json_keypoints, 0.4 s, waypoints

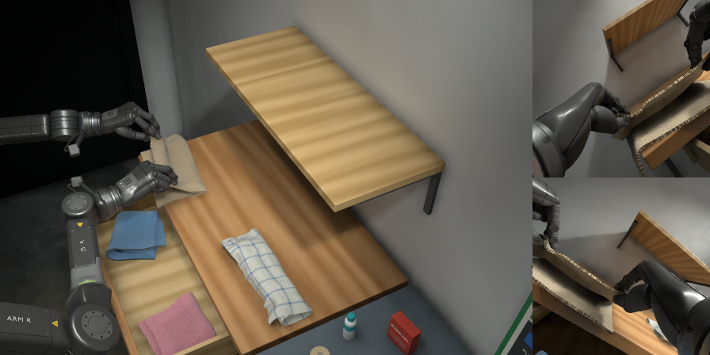R 589 89 834, 78 11 -61, 61 9 79, 0, tips 15 36 125, 24 51 126, 7 51 126, -10 43 56, -22 42 51. L 614 274 834, 74 -26 -62, -59 21 -78, 0, tips 16 -37 125, 24 -51 126, 2 -48 126, -10 -43 56, -22 -42 51. Base. Camera 348 -911 1771, 32 66 -68, 89 -45 -1
{"right": {"points": [494.8, 75.4, 908.0, 582.5, 87.7, 826.4, 594.7, 89.5, 842.2], "thumb": [15.2, 36.0, 124.9], "index": [24.3, 50.6, 125.8], "middle": [7.2, 51.1, 126.2], "ring": [-10.1, 42.7, 55.9], "little": [-21.9, 41.6, 51.1]}, "left": {"points": [525.7, 304.8, 909.1, 608.5, 275.6, 826.7, 620.2, 271.4, 842.3], "thumb": [15.9, -37.3, 125.2], "index": [24.3, -50.9, 125.9], "middle": [2.0, -47.7, 125.6], "ring": [-9.8, -42.6, 55.9], "little": [-22.0, -41.9, 51.0]}, "base": [0.0, 0.0, 0.000]}

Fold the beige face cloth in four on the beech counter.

{"right": {"points": [493.4, 75.2, 905.7, 581.0, 87.6, 824.0, 593.2, 89.4, 839.7], "thumb": [16.6, 56.9, 117.2], "index": [21.0, 39.6, 121.3], "middle": [5.5, 41.2, 120.4], "ring": [-10.6, 42.2, 56.4], "little": [-21.5, 41.7, 51.1]}, "left": {"points": [524.2, 304.2, 905.7, 607.4, 275.3, 823.6, 619.0, 271.1, 839.3], "thumb": [17.1, -58.0, 117.6], "index": [21.5, -40.8, 122.1], "middle": [4.7, -38.7, 120.5], "ring": [-9.9, -42.1, 56.4], "little": [-21.4, -41.1, 51.3]}}
